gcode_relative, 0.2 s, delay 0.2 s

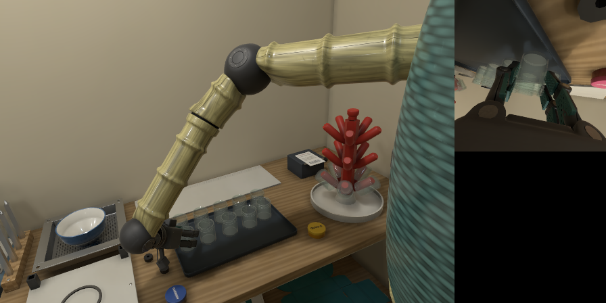R 741 77 55, 30 -71 -64, 92 39 0, 50. Camera 72 430 673, 70 -58 -42, -67 -74 -9

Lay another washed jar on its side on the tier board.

G91 G1 X1.2 Y1.3 Z31.8 A1.3 B-2.1 C-1.4 S40.7
